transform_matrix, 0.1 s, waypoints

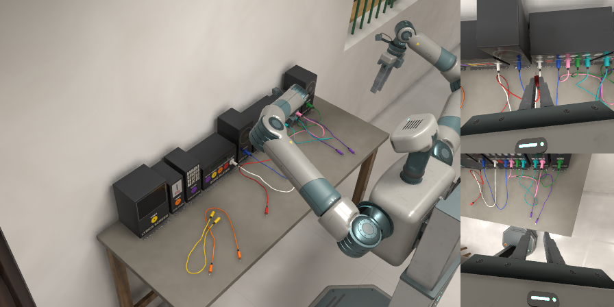R 441 -475 313, 10 25 -96, 0 -97 -25, 35. L 679 -102 152, 35 4 -94, 11 -99 0, 11. Base. Camera -281 1228 1580, 48 -54 -69, -73 -68 2
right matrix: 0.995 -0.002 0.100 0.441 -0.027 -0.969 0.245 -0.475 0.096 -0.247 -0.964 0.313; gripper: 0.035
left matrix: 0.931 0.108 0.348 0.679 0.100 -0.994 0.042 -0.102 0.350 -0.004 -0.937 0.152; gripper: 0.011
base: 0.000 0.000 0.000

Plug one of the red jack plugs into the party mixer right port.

right matrix: 0.995 0.000 0.102 0.441 -0.025 -0.970 0.242 -0.475 0.099 -0.243 -0.965 0.313; gripper: 0.034
left matrix: 0.934 0.088 0.347 0.701 0.083 -0.996 0.029 -0.142 0.348 0.002 -0.937 0.082; gripper: 0.000
